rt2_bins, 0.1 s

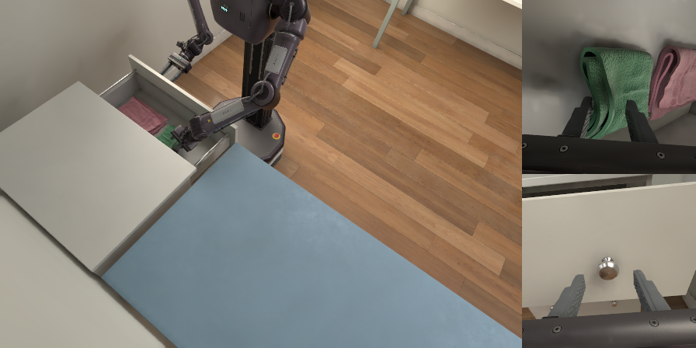R 264 -305 685, 97 -1 -26, -1 -100 0, 61. L 498 -25 642, 0 -58 -82, -1 -82 58, 42. Base. Camera 1040 711 1940, -44 -23 -87, -60 80 9

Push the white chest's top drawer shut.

0 128 128 128 128 128 128 113 128 133 129 135 128 128 158 128 128 128
